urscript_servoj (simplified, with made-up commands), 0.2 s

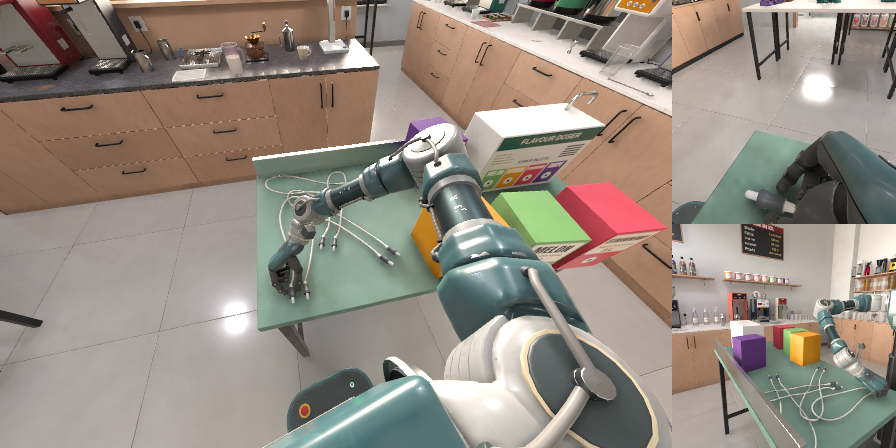R joints 85 32 -124 89 -30 48 127, 384 -10 14, -62 4 -79, 13 99 -5, 11, tips 15 28 125, 16 64 125, 6 44 75, -10 40 66, -22 39 60. Torso joints 757. Base. Camera 121 -33 611, 56 -24 -80, -40 -92 0
servoj([1.4796, 0.5597, -2.1725, 1.5519, -0.5272, 0.8404, 2.2236])
rq_move(227)
set_thumb([0.015, 0.028, 0.125])
set_index([0.016, 0.064, 0.125])
set_middle([0.006, 0.044, 0.075])
set_ring([-0.010, 0.040, 0.066])
set_little([-0.022, 0.039, 0.060])
set_torso([0.757])
set_base([0.000, 0.000, 0.0000])

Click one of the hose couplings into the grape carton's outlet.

servoj([1.4773, 0.5582, -2.1761, 1.5500, -0.5303, 0.8382, 2.2243])
rq_move(232)
set_thumb([0.015, 0.030, 0.125])
set_index([0.015, 0.064, 0.125])
set_middle([0.006, 0.043, 0.075])
set_ring([-0.010, 0.040, 0.067])
set_little([-0.021, 0.038, 0.059])
